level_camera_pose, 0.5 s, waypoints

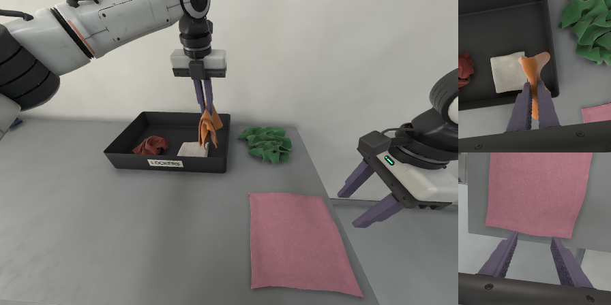R 280 327 169, 0 100 0, 6 0 100, 59. L -71 235 451, 1 99 17, 100 0 -6, 10. Base. Head 6 43. Camera 474, 0 68 73, 100 0 0
R570582292500600500506500600059 L482559363501599517600500494010 B500500500 E500500

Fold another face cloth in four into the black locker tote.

L483566369501599515600500493006 E501500
